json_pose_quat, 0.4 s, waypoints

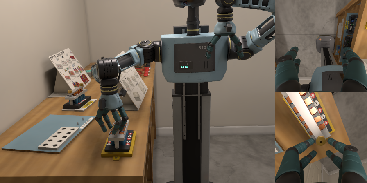R 565 -336 975, 0 0 -100, 47 88 0, 32, tips 18 -24 131, 19 24 131, -19 21 130, -19 -20 130. L 308 101 1187, 0 0 -100, 0 -100 0, 112, tips 19 66 131, 19 -66 131, -19 -66 131, -19 66 131. Base. Camera 1532 -134 1390, -96 -10 -28, -9 99 -5
{"right": {"position": [0.565, -0.336, 0.975], "rotation": [0.001, -0.241, -0.971, -0.001], "gripper": 0.032, "thumb": [0.018, -0.024, 0.131], "index": [0.019, 0.024, 0.131], "middle": [-0.019, 0.021, 0.130], "ring": [-0.019, -0.020, 0.130]}, "left": {"position": [0.308, 0.101, 1.187], "rotation": [0.001, -1.000, 0.000, 0.001], "gripper": 0.112, "thumb": [0.019, 0.066, 0.131], "index": [0.019, -0.066, 0.131], "middle": [-0.019, -0.066, 0.131], "ring": [-0.019, 0.066, 0.131]}, "base": [0.000, 0.000, 0.000]}

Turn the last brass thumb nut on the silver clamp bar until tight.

{"right": {"position": [0.563, -0.317, 0.976], "rotation": [-0.002, 0.310, -0.951, -0.002], "gripper": 0.033, "middle": [-0.019, 0.024, 0.131], "ring": [-0.019, -0.024, 0.131]}, "left": {"position": [0.308, 0.102, 1.187], "rotation": [0.001, -1.000, 0.000, 0.002]}}
